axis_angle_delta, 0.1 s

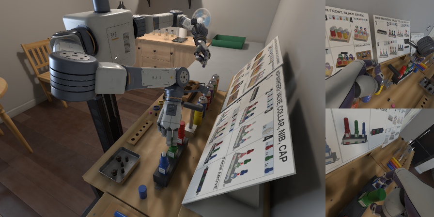R 520 -237 146, -1 3 -100, 25 -97 -4, 36, tips 15 21 124, 24 72 125, 6 72 125, -10 40 65, -21 38 58. L 456 154 284, -26 -72 -64, -94 34 0, 0, tips 33 -78 95, 28 -110 121, 5 -40 64, -9 -38 59, -22 -37 55. Base. Camera 684 -635 601, -37 71 -60, 89 46 -1

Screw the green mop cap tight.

right position: 0.0 0.0 0.1; rotation: 0.00 0.00 1.00 19.8; gripper: 3.6; thumb: 0.0 0.0 0.0; index: 0.0 0.0 0.0; middle: 0.0 0.0 0.0; ring: 0.0 0.0 0.0; little: 0.0 0.0 0.0
left position: 0.0 0.0 0.0; thumb: 0.0 0.0 0.0; index: 0.0 0.0 0.0; middle: 0.0 0.0 0.0; ring: 0.0 0.0 -0.1; little: 0.0 0.0 0.0
base: 0.0 0.0 0.0
